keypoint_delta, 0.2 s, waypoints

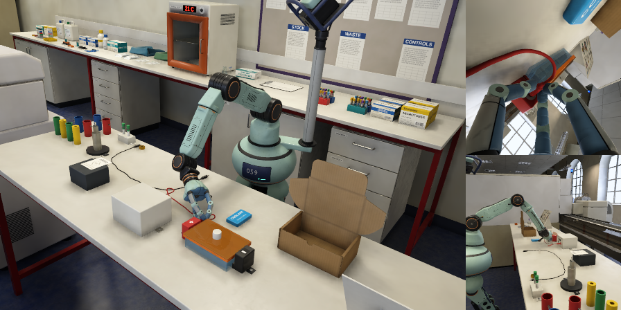R -58 745 1121, 38 38 -84, 34 -91 -25, 4, tips 0 -20 145, 4 2 147, -5 2 147. Base. Camera 1697, 2 41 91, 100 -5 0

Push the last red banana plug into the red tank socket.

R497499499487541512516461490t500532478i460477453m541477451 B500500500
